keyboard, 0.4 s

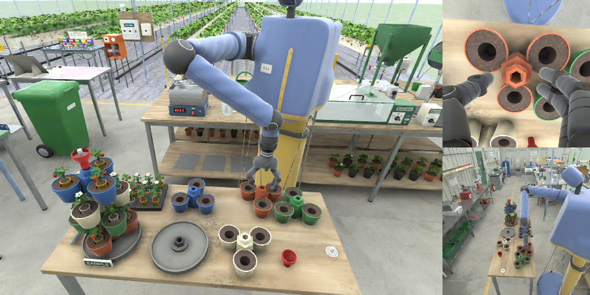R 209 769 862, 0 100 1, 100 0 -7, 75, tips 0 -50 177, 15 48 178, -15 48 178. Base. Camera 895, 0 54 84, 100 -1 0

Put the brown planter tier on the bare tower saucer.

> f29
